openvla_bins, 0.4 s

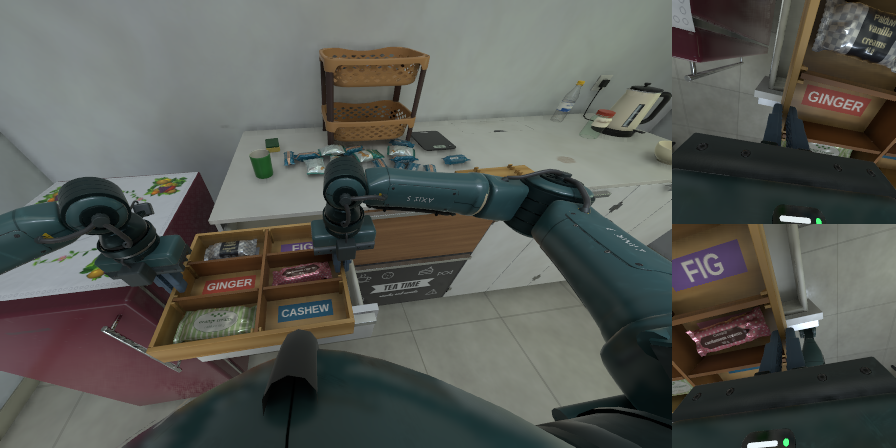R 12 88 478, 0 71 70, 99 -10 10, 8. L -317 122 444, 0 70 71, 99 -10 10, 8. Base. Head -8 44. Camera 1433, 0 -72 -69

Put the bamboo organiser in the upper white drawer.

128 128 128 128 128 128 1 128 128 128 128 128 128 1 126 139 131 128 128
